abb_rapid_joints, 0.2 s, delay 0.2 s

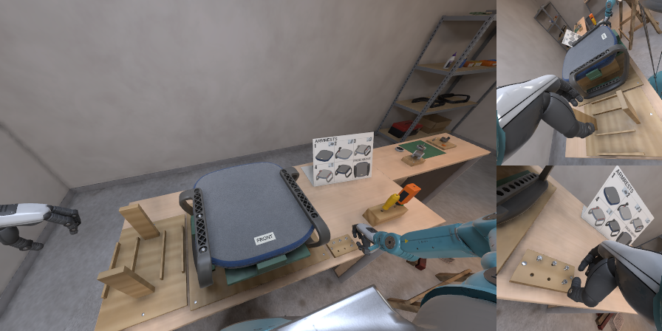R joints 30 71 -100 70 -50 -20 164, 275 -578 53, 0 0 -100, 93 -38 0, 8, tips 17 30 106, 18 63 108, 6 43 74. L joints 70 77 -72 94 116 -65 -58, 424 372 386, 0 0 -100, -39 92 0, 50, tips 15 -14 124, 21 -79 125, 4 -79 125. Torso joints 494. Base. Head -17 41. Camera 102 -25 787, 72 -22 -66, -30 -95 0
T_ROB_R: MoveAbsJ [29.6,71.4,-100.2,70.3,-50.4,-19.8,163.7], vmax, fine, tool0;
T_ROB_R: g_MoveTo 7.8;
T_ROB_R: Set_thumb [17.4,30.5,106.1];
T_ROB_R: Set_index [18.0,63.2,107.8];
T_ROB_R: Set_middle [6.0,43.2,74.1];
T_ROB_L: MoveAbsJ [70.4,76.5,-72.3,94.2,115.6,-64.9,-57.5], vmax, fine, tool0;
T_ROB_L: g_MoveTo 49.8;
T_ROB_L: Set_thumb [15.0,-14.4,123.9];
T_ROB_L: Set_index [20.8,-79.0,125.1];
T_ROB_L: Set_middle [3.8,-79.4,125.1];
Set_torso [493.6];
Set_base [0.0,0.0,0.0];
Set_head [-17.3,41.3];

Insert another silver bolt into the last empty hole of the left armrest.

T_ROB_R: MoveAbsJ [20.8,65.6,-89.5,61.8,-57.2,-18.1,167.0], vmax, fine, tool0;
T_ROB_R: g_MoveTo 7.4;
T_ROB_R: Set_thumb [18.2,30.7,106.9];
T_ROB_R: Set_index [17.9,63.3,107.8];
T_ROB_R: Set_middle [5.7,43.5,73.7];
T_ROB_L: MoveAbsJ [70.2,76.5,-72.4,94.1,115.6,-64.8,-57.6], vmax, fine, tool0;
T_ROB_L: g_MoveTo 50.0;
T_ROB_L: Set_thumb [14.8,-14.5,123.9];
T_ROB_L: Set_index [20.8,-78.9,125.1];
T_ROB_L: Set_middle [3.9,-79.2,125.1];
Set_torso [494.5];
Set_base [0.0,-0.1,0.0];
Set_head [-17.4,41.3];
